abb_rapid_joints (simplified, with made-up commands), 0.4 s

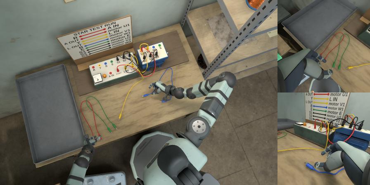R joints 81 85 37 123 -31 20 -62, 398 -288 896, 32 58 -75, 92 -39 10, 17, tips 13 19 105, 13 60 105, 5 37 62, -8 34 56. L joints 136 41 25 128 25 1 44, 429 151 1011, -7 -75 -65, -57 -51 65, 17, tips 13 -19 104, 13 -60 105, 5 -37 62, -8 -34 56. Torso joints 814. Base. Camera 220 25 2268, 16 -17 -97, -74 -68 0
T_ROB_R: MoveAbsJ [80.7,85.0,36.8,123.1,-31.1,20.2,-62.1], v10, fine, tool0;
T_ROB_R: g_MoveTo 17.0;
T_ROB_R: Set_thumb [12.7,18.8,104.9];
T_ROB_R: Set_index [12.8,60.0,105.4];
T_ROB_R: Set_middle [5.4,36.9,62.1];
T_ROB_R: Set_ring [-8.4,33.7,55.6];
T_ROB_L: MoveAbsJ [136.3,40.9,24.9,127.7,25.1,1.0,44.3], v10, fine, tool0;
T_ROB_L: g_MoveTo 17.1;
T_ROB_L: Set_thumb [12.8,-18.8,104.2];
T_ROB_L: Set_index [13.1,-60.2,105.3];
T_ROB_L: Set_middle [4.7,-36.7,62.3];
T_ROB_L: Set_ring [-8.2,-33.8,55.9];
Set_torso [814.3];
Set_base [0.0,0.0,0.0];

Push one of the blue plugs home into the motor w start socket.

T_ROB_R: MoveAbsJ [70.3,76.4,37.7,115.6,-40.8,20.4,-52.5], v150, fine, tool0;
T_ROB_R: g_MoveTo 16.8;
T_ROB_R: Set_thumb [12.7,18.6,105.0];
T_ROB_R: Set_index [12.3,60.5,105.4];
T_ROB_R: Set_middle [4.6,36.9,62.2];
T_ROB_R: Set_ring [-8.7,33.7,55.8];
T_ROB_L: MoveAbsJ [136.6,41.0,24.9,127.8,25.2,0.9,44.3], v10, fine, tool0;
T_ROB_L: g_MoveTo 17.4;
T_ROB_L: Set_thumb [13.0,-18.7,104.2];
T_ROB_L: Set_index [13.0,-60.7,105.3];
T_ROB_L: Set_middle [4.6,-36.8,62.4];
T_ROB_L: Set_ring [-8.2,-33.8,55.4];
Set_torso [813.3];
